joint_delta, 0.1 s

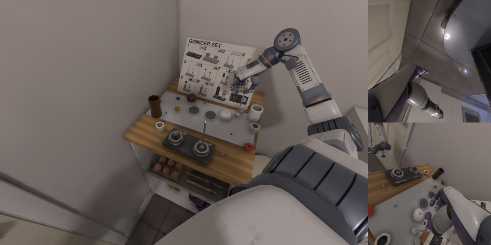R joints -7 66 41 91 98 -102 -53, 386 -546 1035, -1 1 -100, 64 77 0, 8, tips 18 31 106, 18 64 108, 6 43 74, -10 40 66, -21 39 59. L joints 20 33 -83 80 58 -92 70, 117 216 583, -98 2 -21, -19 -46 87, 96, tips 15 12 123, 21 -106 124, 4 -106 125, -13 -107 122, -28 -104 102. Torso joints 702. Base. Head -37 47. Camera 114 -48 1413, 55 -41 -73, -60 -80 0

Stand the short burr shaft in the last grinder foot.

R526535458396501507418500t500500500i500500500m500500499r500500499l500500500 B500500500
